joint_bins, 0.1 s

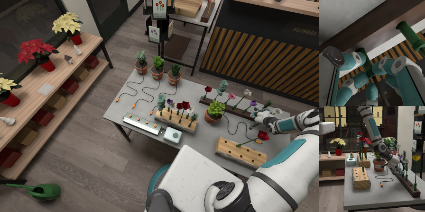R joints 18 69 89 -56 -28 27, 737 -109 82, 67 20 -72, 68 21 70, 40, tips 0 -28 147, 12 -2 143, 17 23 147, -17 23 147, -13 -2 144. Torso joints 886. Base. Camera -3 222 993, 39 27 -88, 56 -83 0

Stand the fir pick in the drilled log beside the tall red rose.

128 128 128 128 128 128 66 128 128 128 128 128 128 128 128 128 128 128 128 128 128 128 128 128 128 128
